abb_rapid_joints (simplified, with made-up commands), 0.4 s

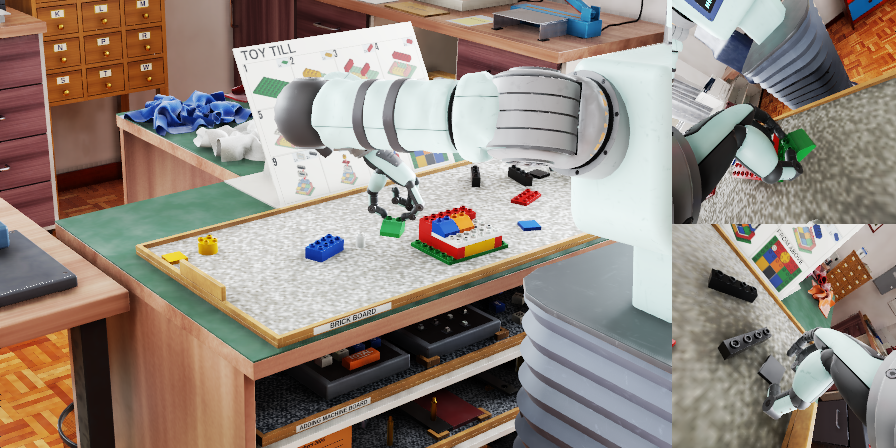R joints 56 61 -58 66 83 -45 27, 628 -389 22, 0 0 -100, 100 9 0, 30, tips 13 10 91, 13 69 91, 5 37 62. L joints 80 43 -78 77 153 -101 -70, 458 108 83, 0 1 -100, 83 55 1, 12, tips 15 -22 91, 14 -55 91, 5 -37 54. Torso joints 257. Camera -785 1135 723, 75 -55 -37, -59 -81 1
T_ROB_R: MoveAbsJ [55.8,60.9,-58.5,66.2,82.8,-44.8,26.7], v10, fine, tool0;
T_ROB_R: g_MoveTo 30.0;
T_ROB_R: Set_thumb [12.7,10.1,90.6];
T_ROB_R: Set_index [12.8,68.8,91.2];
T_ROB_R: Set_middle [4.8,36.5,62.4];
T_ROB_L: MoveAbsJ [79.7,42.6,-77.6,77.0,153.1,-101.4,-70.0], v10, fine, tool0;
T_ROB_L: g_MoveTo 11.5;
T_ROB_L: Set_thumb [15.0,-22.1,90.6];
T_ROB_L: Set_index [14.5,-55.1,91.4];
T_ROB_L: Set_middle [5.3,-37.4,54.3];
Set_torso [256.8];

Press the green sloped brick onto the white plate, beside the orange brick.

T_ROB_R: MoveAbsJ [55.8,60.9,-58.5,66.2,82.7,-44.8,26.8], v10, fine, tool0;
T_ROB_R: g_MoveTo 29.7;
T_ROB_R: Set_thumb [12.6,9.7,90.3];
T_ROB_R: Set_index [13.3,68.1,91.0];
T_ROB_R: Set_middle [4.7,36.5,62.5];
T_ROB_L: MoveAbsJ [80.4,39.3,-77.1,84.0,137.4,-73.0,-47.0], v300, fine, tool0;
T_ROB_L: g_MoveTo 0.0;
T_ROB_L: Set_thumb [14.1,-23.6,89.1];
T_ROB_L: Set_index [14.9,-50.2,89.5];
T_ROB_L: Set_middle [5.4,-37.4,54.2];
